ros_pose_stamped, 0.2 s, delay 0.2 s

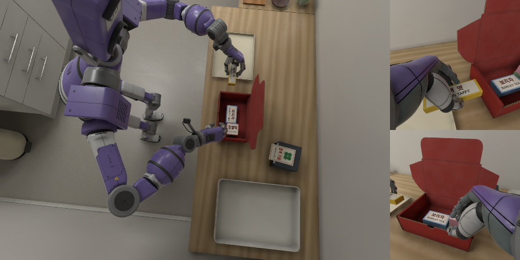R 505 -143 128, 13 54 -83, 99 0 16, 19, tips 15 30 124, 21 64 125, 4 64 125, -12 65 122. L 566 135 101, 0 -50 -86, -100 1 0, 32, tips 15 -24 124, 24 -71 125, 6 -71 125, -10 -41 57. Base. Camera 428 -364 1058, -2 20 -98, 100 10 0
right_pose: {position: {x: 0.5046, y: -0.1426, z: 0.1282}, orientation: {x: -0.660, y: -0.693, z: -0.251, w: 0.143}}
right_gripper: {position: 0.0188}
right_thumb: {thumb_x: 0.0153, thumb_y: 0.0301, thumb_z: 0.1241}
right_index: {index_x: 0.0209, index_y: 0.0635, index_z: 0.1249}
right_middle: {middle_x: 0.0041, middle_y: 0.0643, middle_z: 0.1252}
right_ring: {ring_x: -0.0123, ring_y: 0.0651, ring_z: 0.1217}
left_pose: {position: {x: 0.5655, y: 0.1352, z: 0.1013}, orientation: {x: 0.681, y: -0.685, z: 0.183, w: 0.184}}
left_gripper: {position: 0.0318}
left_thumb: {thumb_x: 0.0147, thumb_y: -0.0242, thumb_z: 0.1239}
left_index: {index_x: 0.0237, index_y: -0.0710, index_z: 0.1247}
left_middle: {middle_x: 0.0061, middle_y: -0.0709, middle_z: 0.1250}
left_ring: {ring_x: -0.0099, ring_y: -0.0412, ring_z: 0.0569}
base: {forward: 0.0000, left: 0.0000, turn_left: 0.000}

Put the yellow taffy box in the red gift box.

right_pose: {position: {x: 0.5135, y: -0.0816, z: 0.1085}, orientation: {x: -0.657, y: -0.697, z: -0.260, w: 0.119}}
right_gripper: {position: 0.0200}
right_thumb: {thumb_x: 0.0154, thumb_y: 0.0291, thumb_z: 0.1245}
right_index: {index_x: 0.0209, index_y: 0.0638, index_z: 0.1258}
right_middle: {middle_x: 0.0041, middle_y: 0.0643, middle_z: 0.1253}
right_ring: {ring_x: -0.0124, ring_y: 0.0654, ring_z: 0.1218}
left_pose: {position: {x: 0.5791, y: 0.0340, z: 0.1061}, orientation: {x: 0.684, y: -0.682, z: 0.184, w: 0.184}}
left_gripper: {position: 0.0173}
left_thumb: {thumb_x: 0.0160, thumb_y: -0.0345, thumb_z: 0.1214}
left_index: {index_x: 0.0228, index_y: -0.0666, index_z: 0.1240}
left_middle: {middle_x: 0.0057, middle_y: -0.0661, middle_z: 0.1241}
left_ring: {ring_x: -0.0099, ring_y: -0.0430, ring_z: 0.0553}
